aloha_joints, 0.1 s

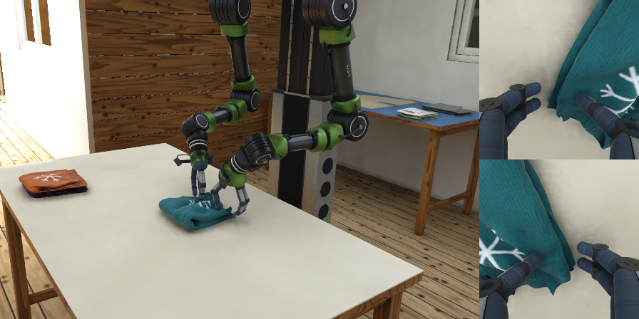R joints -17 -26 114 38 -58 121, 323 -75 35, 6 10 -99, -45 -89 -12, 46, tips 0 -32 145, 12 31 147, -12 31 147. L joints -12 -24 113 42 -65 113, 333 84 34, 4 -11 -99, 36 -92 12, 46, tips 0 32 146, 12 -31 147, -12 -31 147. Torso joints 711. Base. Camera 1194 1069 609, -65 -70 -30, -74 67 3
[-0.213, -0.423, 1.964, 0.733, -1.130, 1.977, 0.37, 0.000, 0.032, 0.146, 0.012, -0.031, 0.147, -0.012, -0.031, 0.147, -0.295, -0.462, 1.991, 0.670, -1.007, 2.118, 0.37, 0.000, -0.032, 0.145, 0.012, 0.031, 0.147, -0.012, 0.031, 0.147, 0.711, 0.000, 0.000, 0.000]

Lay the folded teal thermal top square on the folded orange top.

[-0.215, -0.422, 1.957, 0.734, -1.124, 1.974, 0.37, 0.000, 0.032, 0.146, 0.012, -0.031, 0.147, -0.012, -0.031, 0.147, -0.299, -0.461, 1.982, 0.672, -0.999, 2.115, 0.37, 0.000, -0.032, 0.145, 0.012, 0.031, 0.146, -0.012, 0.031, 0.147, 0.711, 0.000, 0.000, 0.000]
